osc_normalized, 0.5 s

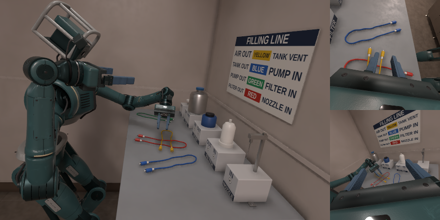R 300 -363 405, 80 60 -7, 59 -80 -8, 110. L 504 -26 108, -14 -69 -71, -98 20 0, 34. Base. Camera 350 -995 495, 15 95 -29, 99 -13 10

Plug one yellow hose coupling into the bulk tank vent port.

[0.000, 0.000, 0.000, 0.000, 0.000, 0.000, -1.00, -0.017, -0.101, -0.221, 0.000, 0.000, 0.000, 0.38, 0.000, 0.000, 0.000]
